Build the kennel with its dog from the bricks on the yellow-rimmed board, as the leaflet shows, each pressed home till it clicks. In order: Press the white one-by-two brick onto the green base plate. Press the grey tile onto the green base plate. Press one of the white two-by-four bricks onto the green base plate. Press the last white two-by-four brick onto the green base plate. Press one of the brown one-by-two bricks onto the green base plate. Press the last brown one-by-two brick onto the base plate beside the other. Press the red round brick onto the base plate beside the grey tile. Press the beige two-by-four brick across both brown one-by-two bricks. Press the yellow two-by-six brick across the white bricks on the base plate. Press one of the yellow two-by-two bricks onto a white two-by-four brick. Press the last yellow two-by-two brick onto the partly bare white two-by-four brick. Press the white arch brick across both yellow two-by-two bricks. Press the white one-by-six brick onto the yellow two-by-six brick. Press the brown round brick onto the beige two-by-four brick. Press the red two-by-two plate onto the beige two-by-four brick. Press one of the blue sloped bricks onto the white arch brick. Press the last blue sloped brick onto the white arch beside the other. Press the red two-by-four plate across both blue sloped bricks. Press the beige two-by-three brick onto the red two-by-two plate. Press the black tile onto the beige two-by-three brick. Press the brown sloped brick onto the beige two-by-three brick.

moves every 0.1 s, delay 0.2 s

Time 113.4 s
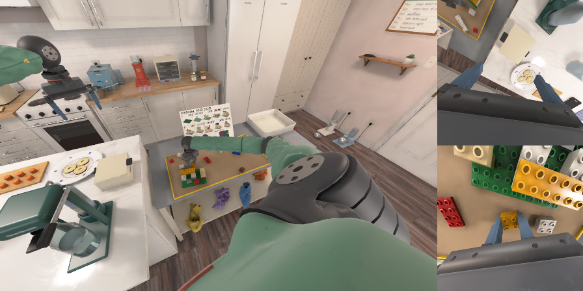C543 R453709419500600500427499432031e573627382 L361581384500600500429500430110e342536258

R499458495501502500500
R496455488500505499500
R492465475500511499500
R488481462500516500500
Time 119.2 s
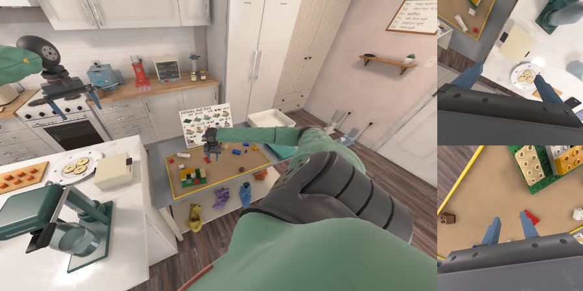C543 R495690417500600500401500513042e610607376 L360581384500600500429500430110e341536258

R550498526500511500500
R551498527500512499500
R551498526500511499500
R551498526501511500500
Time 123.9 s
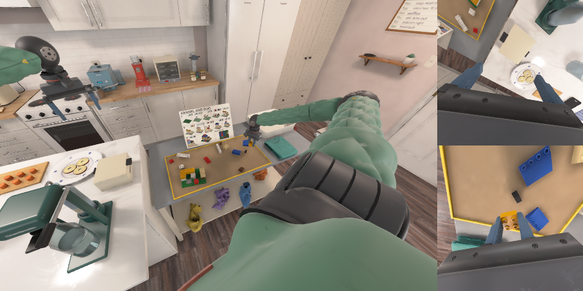C543 R561691453501600500421500562031e632566373 L359581384500600500429500430110e340536258

R452496470500488500500
R450497469500487500500e487539503
R450497469500487500500e484541504
R449498468500487500500
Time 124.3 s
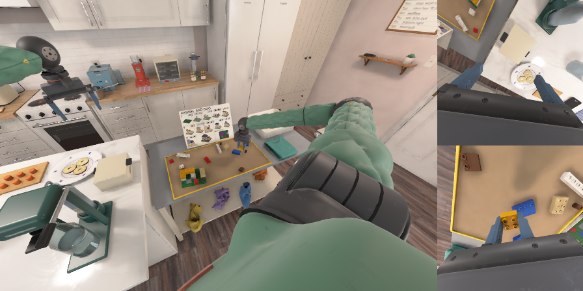C543 R540689441500600500411500546031e631573373 L360581384500600500429500430110e341536258

R451498470500488500500
R451499470500488501500
R451498470500488501500
R450498469500487500500
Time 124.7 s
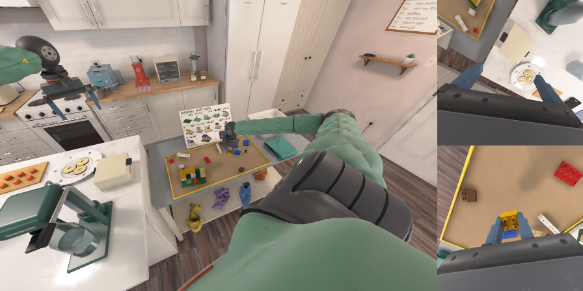C543 R516689427500600500404500527031e624589374 L360581384500600500429500430110e341536258

R452499470500488500500
R451499469500488500500
R450498469500488500500
R450498469500487500500
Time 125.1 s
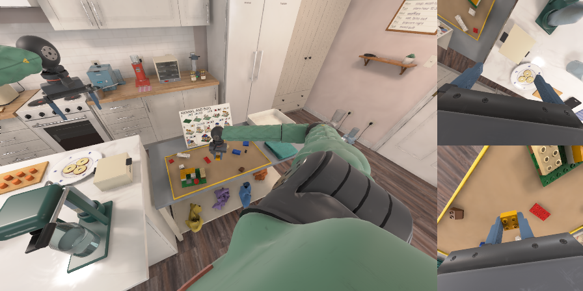C543 R498689416500600500401500511031e616601375 L360581384500600500429500430110e341536258

R450500469500487500500e457534506
R453502470500488500500
R454504471500489500500
R459506474500490500500
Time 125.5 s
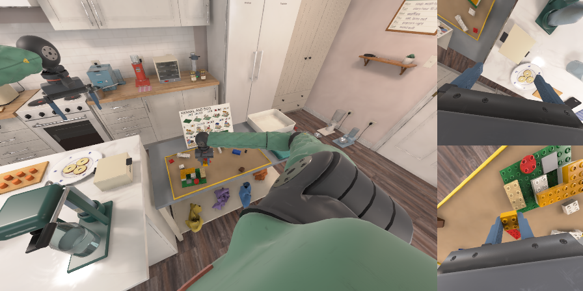C543 R474690402500600500401500490031e598619378 L360581384500600500429500430110e341536258

R468508480500492501500
R479509486500495501500
R490507493501498500500
R497505496
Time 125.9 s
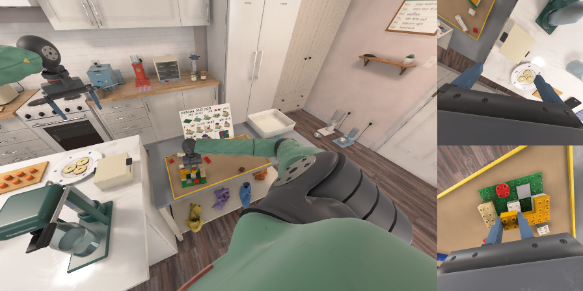C543 R461693394500600500402500479031e587626377 L360581384500600500429500430110e342536258

hold
hold
hold
R500505498
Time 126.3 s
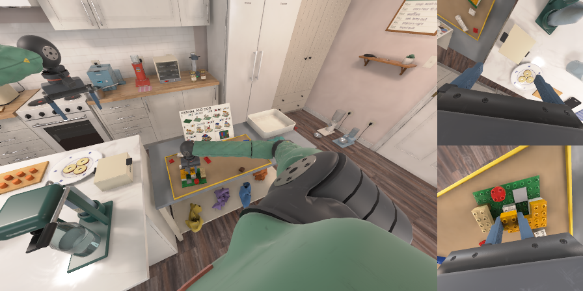C543 R459695393500600500403500478031e585629377 L360581384500600500429500430110e342536258

R500511498
R500512498
R500508499
R500506499
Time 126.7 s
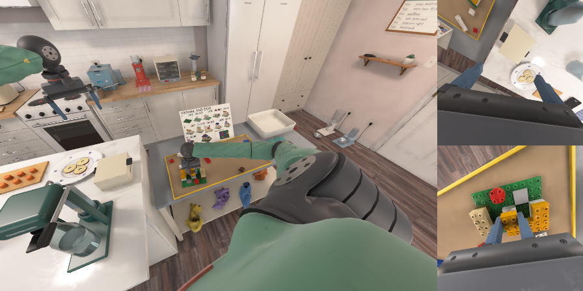C543 R460699393500600500403500478031e585630376 L360581384500600500429500430110e342536258

R500504500
R501501500
R501499500
R499499500
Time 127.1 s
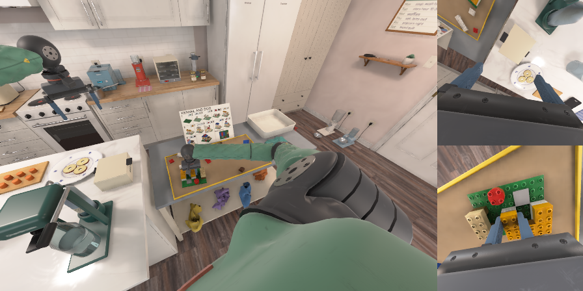C543 R459702393500600500403500478031e584631375 L360581384500600500429500430110e342536258

R497499499
R499499498
R501500498
R502503498
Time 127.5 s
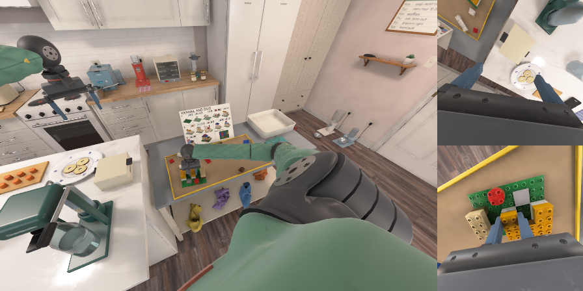C543 R459702393500600500403501478031e583631376 L360581384500600500429500430110e342536258

R502506497
R502508497
R502507497
R502505497
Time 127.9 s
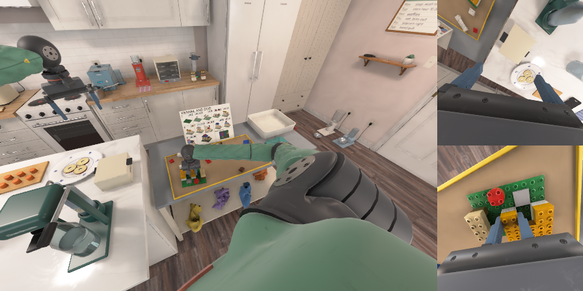C543 R459703393500600501403500478031e584631375 L360581384500600500429500430110e342536258

R501502497
R501500497
R501499498
hold
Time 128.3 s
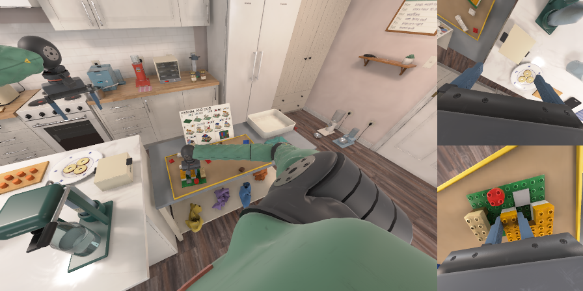C543 R459702393500600501403500478031e584631375 L360581385500600500429500430110e342536259

hold
R501499498500500500510
R501499498500500500507
hold
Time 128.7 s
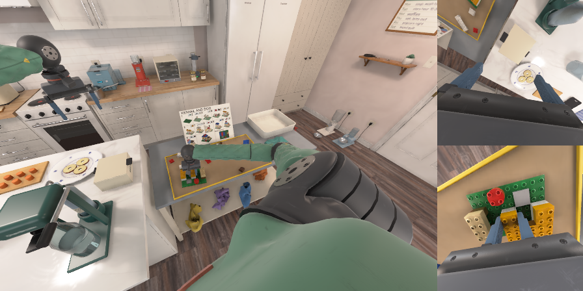C543 R459702393500600501403500478031e584631375 L360581384500600500429500430110e342536258

hold
R500490499
R500477499
R496471506500496500500
